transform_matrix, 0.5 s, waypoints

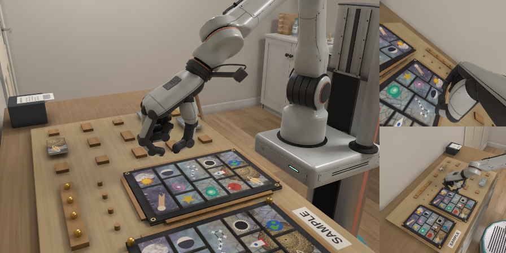R 635 154 69, 4 -2 -100, 100 -3 4, 6, tips 24 46 155, 25 86 157, 9 62 105, -14 57 94, -30 56 85. Base. Camera 910 820 442, -41 -82 -39, -89 45 0
matrix: 0.032 0.999 0.038 0.635 0.999 -0.031 -0.017 0.154 -0.016 0.038 -0.999 0.069; gripper: 0.006; thumb: 0.024 0.046 0.155; index: 0.025 0.086 0.157; middle: 0.009 0.062 0.105; ring: -0.014 0.057 0.094; little: -0.030 0.056 0.085
base: 0.000 0.000 0.000

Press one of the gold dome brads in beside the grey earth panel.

matrix: 0.039 0.999 0.010 0.832 0.999 -0.039 0.000 0.122 0.000 0.010 -1.000 0.067; gripper: 0.004; thumb: 0.024 0.048 0.155; index: 0.025 0.086 0.156; middle: 0.009 0.062 0.106; little: -0.030 0.055 0.085
